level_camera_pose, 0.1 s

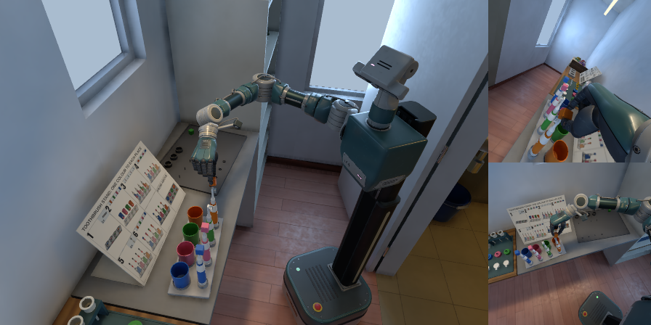R -90 746 749, 9 92 -38, -17 -37 -92, 6, tips 16 31 124, 16 59 126, 6 45 63, -10 43 56, -22 42 51. Base. Camera 1002, 2 66 75, 100 -2 0
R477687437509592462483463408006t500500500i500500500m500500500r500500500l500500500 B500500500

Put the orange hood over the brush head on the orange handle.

R477688437508592462484463408000t502519493i503480492m500500501l501499500
